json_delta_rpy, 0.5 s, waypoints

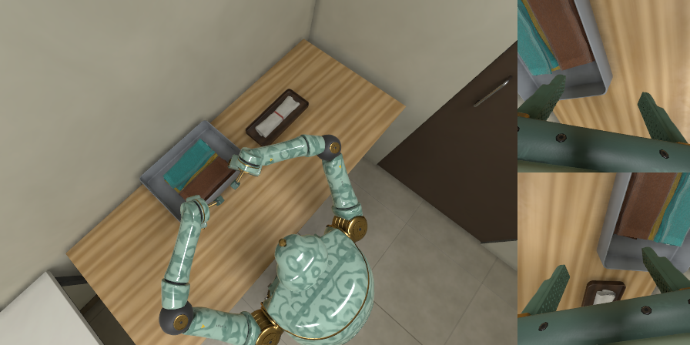R 608 -118 216, 28 -1 -96, 84 48 24, 94. L 609 121 218, 27 1 -96, -83 51 -23, 93. Base. Camera 304 77 1180, 24 -22 -94, -72 -69 -2

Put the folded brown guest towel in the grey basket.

{"right": {"position": {"x": -38.9, "y": 0.0, "z": 7.0}, "rotation": {"roll": -4.4, "pitch": 4.1, "yaw": 19.4}, "grip": 0.91}, "left": {"position": {"x": -39.5, "y": 1.1, "z": 6.6}, "rotation": {"roll": 4.5, "pitch": 4.1, "yaw": -19.8}, "grip": 0.92}}
